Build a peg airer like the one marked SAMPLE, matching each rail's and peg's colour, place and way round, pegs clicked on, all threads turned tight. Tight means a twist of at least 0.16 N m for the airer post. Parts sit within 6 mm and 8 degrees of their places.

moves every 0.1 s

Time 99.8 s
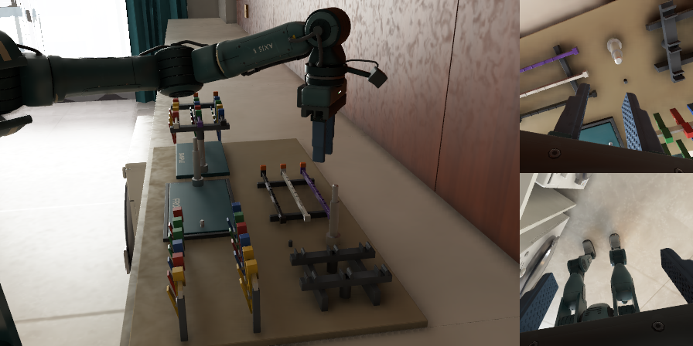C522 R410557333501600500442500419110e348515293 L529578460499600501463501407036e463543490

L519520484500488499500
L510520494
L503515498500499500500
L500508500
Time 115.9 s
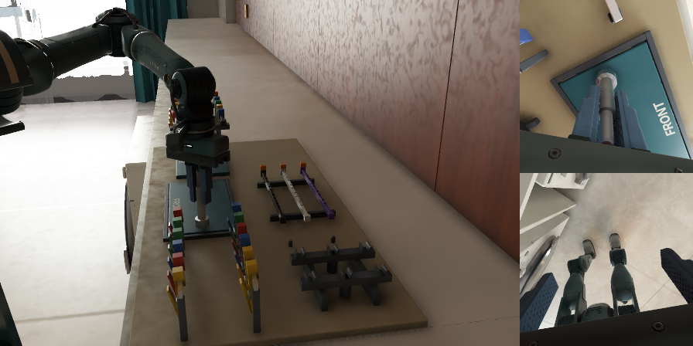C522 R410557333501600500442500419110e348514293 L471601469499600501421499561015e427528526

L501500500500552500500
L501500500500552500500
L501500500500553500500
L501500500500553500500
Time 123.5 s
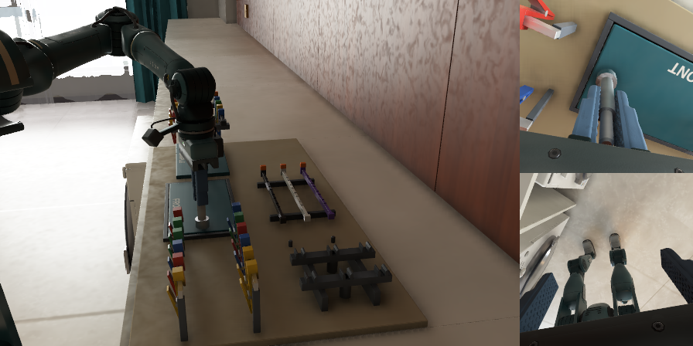C522 R410557333501600500442500419110e348514293 L471601469499600501476499597015e427528526

L501500500500552500500
L501500500500552500500e501504500
L501500500500550500500
L501499500500541500500
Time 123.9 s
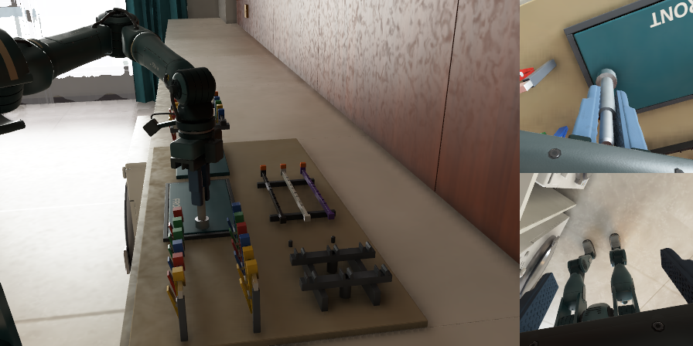C522 R410557333501600500442500419110e348514293 L471601469499600501548499588015e427529526

L501499500500529500500
L501499500500515500500
hold
hold
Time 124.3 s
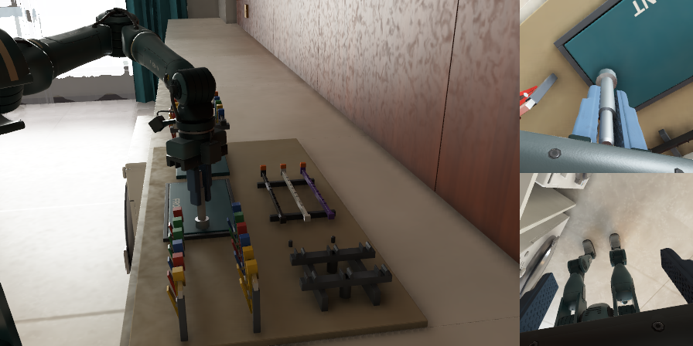C522 R410557333500600500442500419110e348514293 L471601469499600501564500577015e427529526

L501499500500500500510
L501500500500499500509
hold
hold
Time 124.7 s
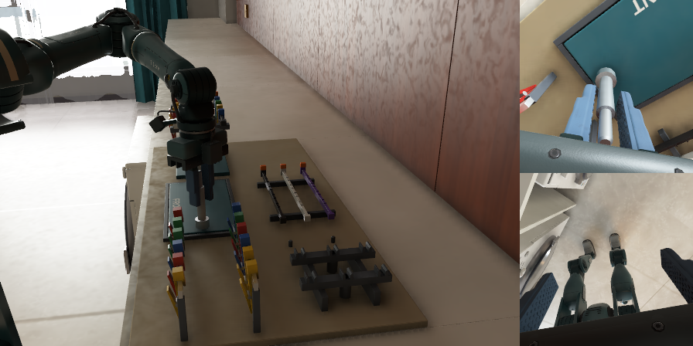C522 R410557333500600500442500419110e348514293 L472601469499600501563500578024e427529526

L499500500500497500500
L499500500500486500500
L500500500500473500500
L500500500500460500500
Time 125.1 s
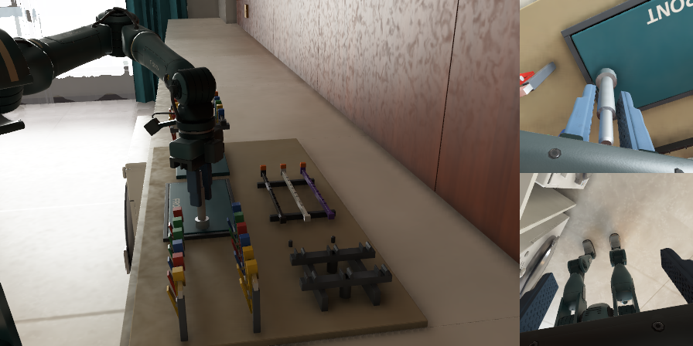C522 R410557333501600500442500419110e348514293 L472601469499600501539499592024e427528526

L500500500500452500500
L500500500500449500500
L500500500500448500500e500503500
L500500500500448500500
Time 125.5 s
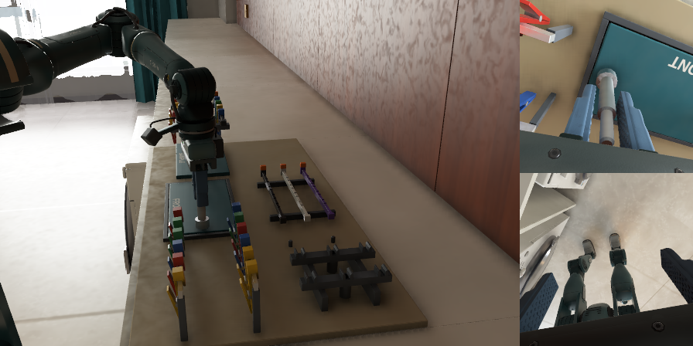C522 R410557333500600500442500419110e348514293 L472601469500600501464499593024e427528526

L500500500500448500500
L500500500500448500500
L500500500500448500500
L500500500500448500500
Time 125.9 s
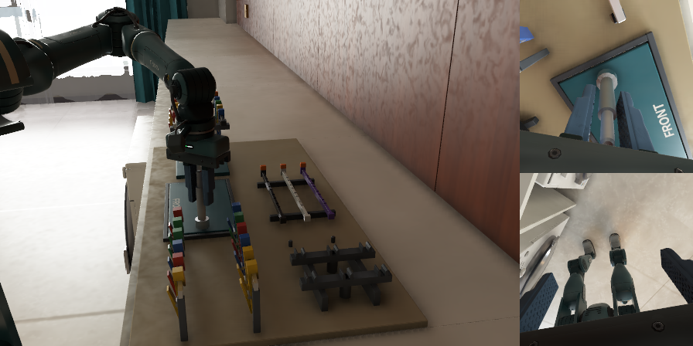C522 R410557333501600500442500419110e348514293 L472601469499600501409499542024e427528526

L500500500500448500500
L500500500500448500500e500502500
L500500500500448500500
L500500500500448500500
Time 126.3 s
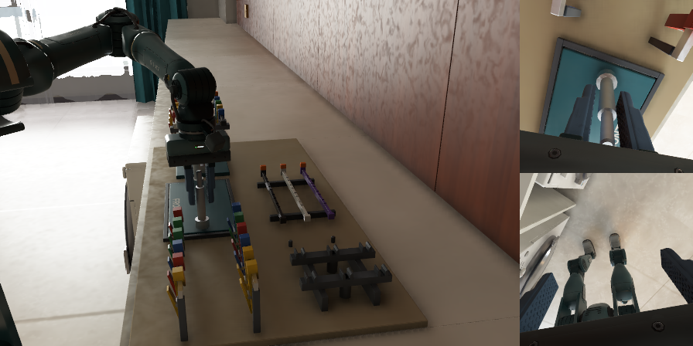C522 R410557333500600500442500419110e348514293 L472601469499600501406500466024e427528526

L500500500500448500500
L500500500500448500500
L500500500500448500500e500502500
L500500500500448500500
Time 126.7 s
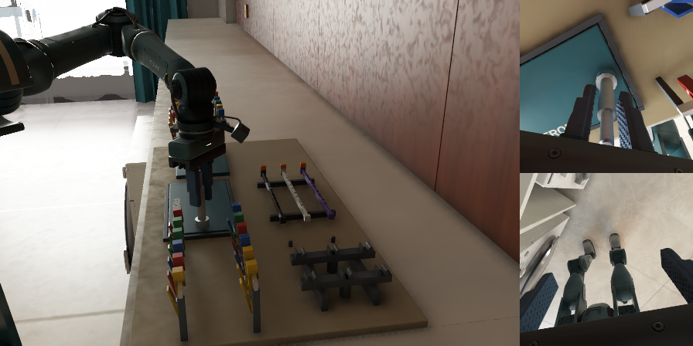C522 R410557333501600500442500419110e348514293 L472601469499600501457501410024e427528526

L500500500500448500500
L500500500500448500500
L500500500500448500500
L500500500500448500500
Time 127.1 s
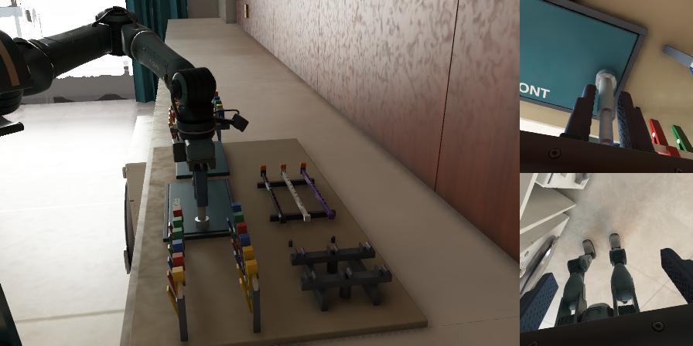C522 R410557333501600500442500419110e348514293 L472601469499600501532501405024e427528526

L500500500500447500500e501502499
L500500500500448500500
L500500500500451500500
L500500500500460500500
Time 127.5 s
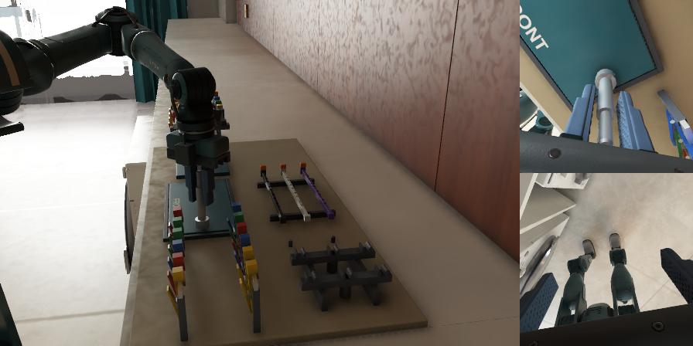C522 R410557333500600500442500419110e348515293 L472601469500600501584501445024e427528526

L500500500500471501500
L500500500500485501500
L500500500500495500500
hold
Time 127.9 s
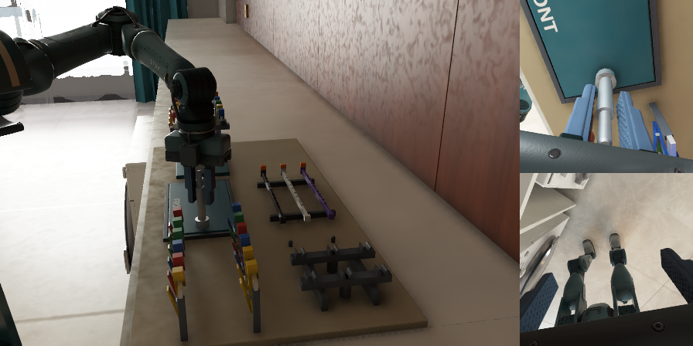C522 R410557333500600500442500419110e348515293 L472601469499600501595501470024e427528526

L500500500500500500476
hold
hold
hold
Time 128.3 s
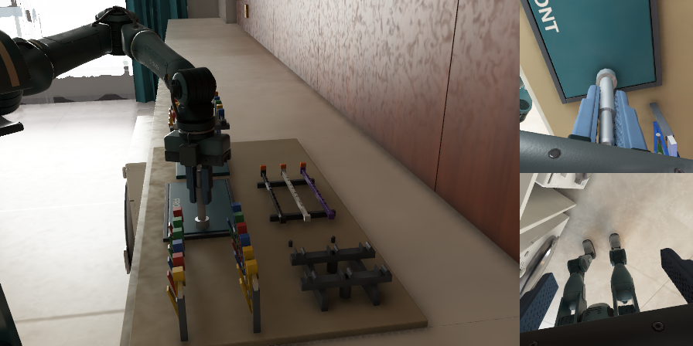C522 R410557333501600500442500419110e348515293 L471601469499600501595501470015e427528526

L501500499500504500500
L501500499500515500500
L501500499500527500500e500503501
L501500499500540500500
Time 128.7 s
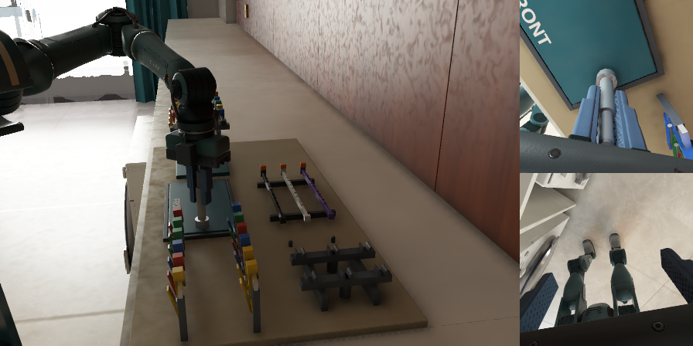C522 R410557333501600500442500419110e348515293 L471601469499600501583501445015e427528526

L501500499500549500500
L501500499500552500500
L501500499500553500500
L501500500500553500500
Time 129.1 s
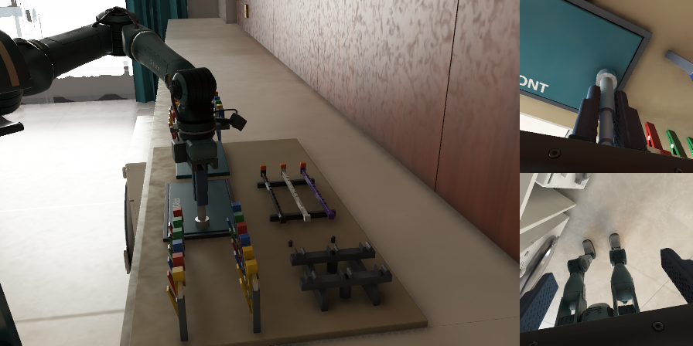C522 R410557333501600500442500419110e348515293 L472601469499600501522502402015e427528526

L501500500500553500500e499504502
L500500500500553500500
L501500499500552500500
L501500499500552500500
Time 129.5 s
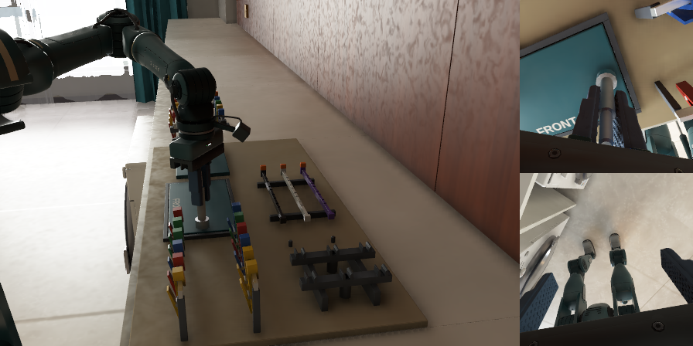C522 R410557333501600500442500419110e348514293 L472601469499600502455501411015e427529526

L501500500499552500500
L500500500499553500500
L501500500500552500500
L501500500500552500500
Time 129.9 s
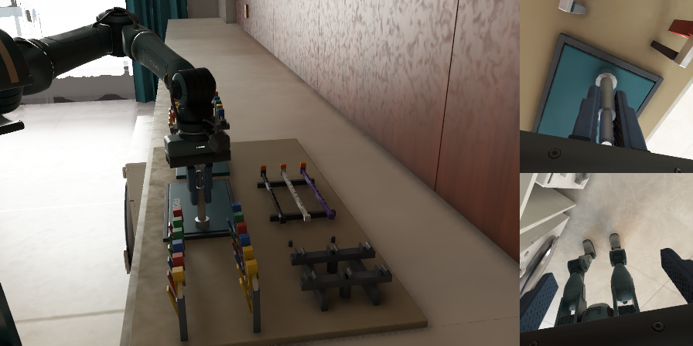C522 R410557333500600500442500419110e348514293 L471601469499600502405500468015e427528526

L501500500499552500500
L501500500500552500500e499502501
L501500500500552500500
L501500500499552500500
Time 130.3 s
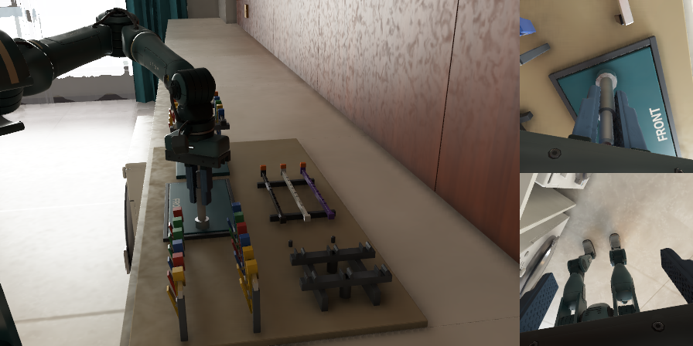C522 R410557333501600500442500419110e348514293 L471601469500600501414499552015e427529526

L501500500500553500500
L501500500500552500500
L501499500500552500500
L501499500500552500500
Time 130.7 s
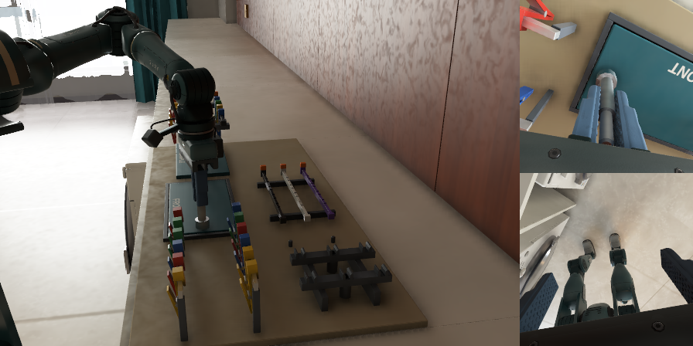C522 R410557333501600500442500419110e348514293 L471601469500600501476499597015e427528526

L501499500500552500500e500502500
L501499500500552500500
L501499500500550500500
L501499500500540500500
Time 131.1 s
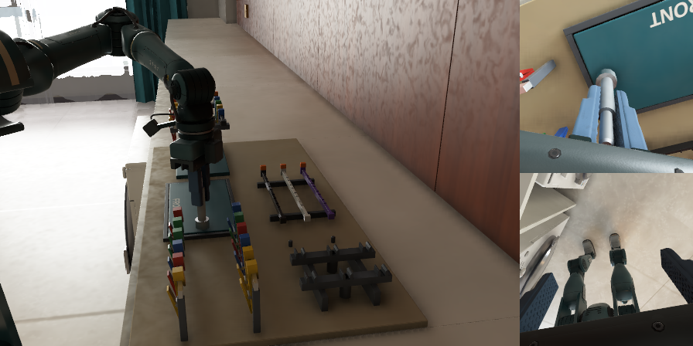C522 R410557333501600500442500419110e348514293 L471601469500600501548499588015e427528526

L501499500500528500500
L501499499500515500500
hold
hold
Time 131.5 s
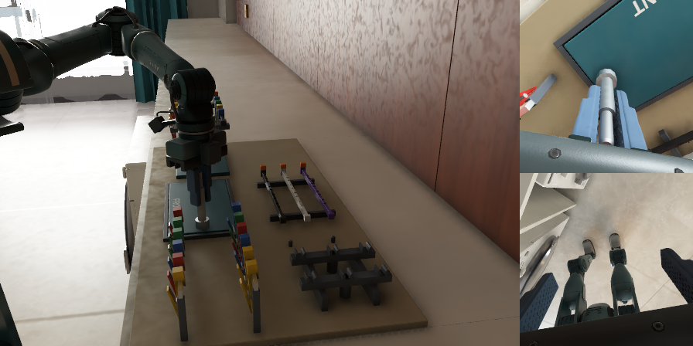C522 R410557333501600500442500419110e348514293 L471601469500600501564499577015e427528526

L501499500500499500510
hold
L500500500
hold
hold
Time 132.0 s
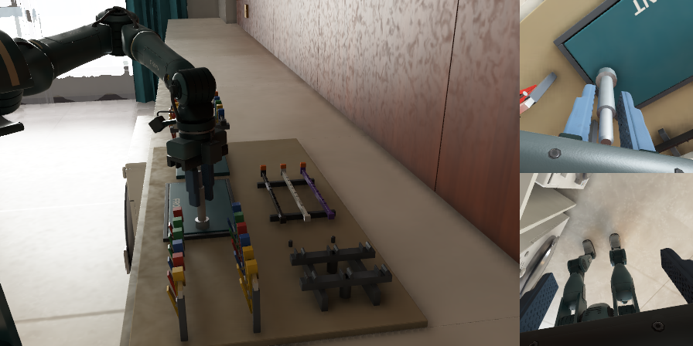C522 R410557333500600500442500419110e348514293 L472601469500600501563499577025e427528526

L500500500500492501500
L500500500500480500500
L500500500500466500500e500502500
L500500500500455500500
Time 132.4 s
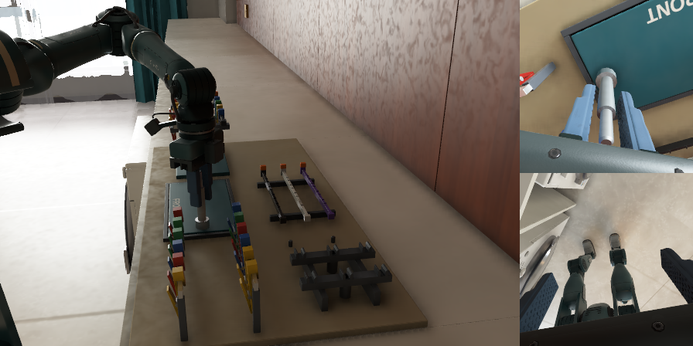C522 R410557333500600500442500419110e348515293 L472601469499600501539499592025e427528526

L500500500500450500500
L500500500500448500500
L500500500500448500500
L500500500500448500500e500502500
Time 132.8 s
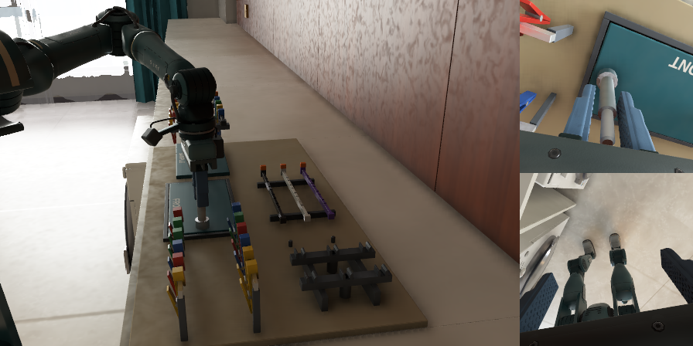C522 R410557333500600500442500419110e348515293 L472601469499600501465499594025e427528526

L500500500500448500500
L500500500500448500500
L500500500500448500500
L500500500500448500500
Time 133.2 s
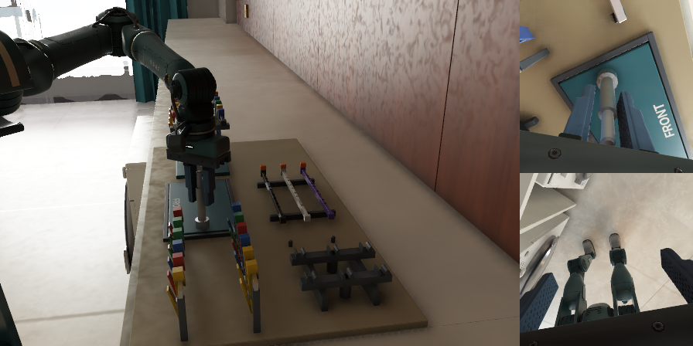C522 R410557333501600500442500419110e348515293 L472601469499600501409499542025e427528526

L500500500500448500500e500503501
L500500500500448500500
L500500500500448500500
L499501500500448500500
